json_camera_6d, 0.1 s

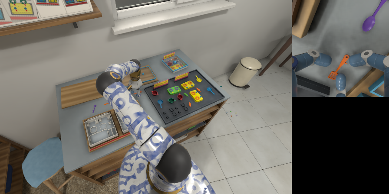R -71 -28 997, -1 61 79, -42 -72 55, 33, tips 0 -24 133, 21 12 133, -22 14 134. Base. Camera 782, 0 -61 -79
{"arm": {"position": [-0.071, -0.028, 0.997], "rotation": [-0.906, 0.327, -0.270, -0.424, -0.719, 0.551], "gripper": 0.033, "thumb": [0.000, -0.024, 0.133], "index": [0.021, 0.012, 0.133], "middle": [-0.022, 0.014, 0.134]}, "base": [0.000, 0.000, 0.000]}

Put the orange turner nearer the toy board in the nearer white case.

{"arm": {"position": [-0.071, -0.030, 0.994], "rotation": [-0.906, 0.326, -0.271, -0.424, -0.718, 0.552], "gripper": 0.033, "thumb": [0.000, -0.024, 0.132], "index": [0.021, 0.012, 0.133], "middle": [-0.021, 0.013, 0.133]}, "base": [0.000, 0.000, 0.000]}
